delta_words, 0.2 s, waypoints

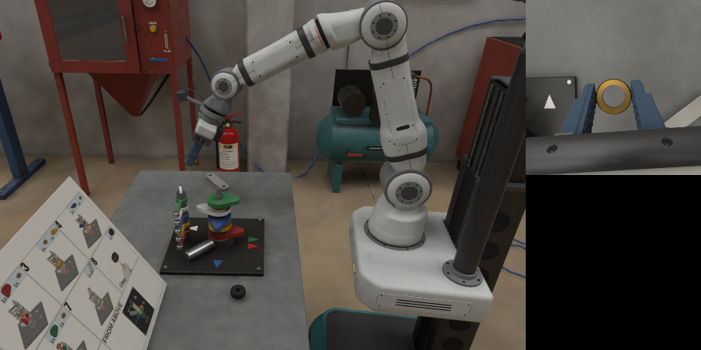R -185 460 942, -46 89 -1, -4 -1 100, 35. Camera 1434, 1 48 88, 100 -1 0

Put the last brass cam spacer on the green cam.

R right 25 up 18 near 49 tipaway 0 close 5
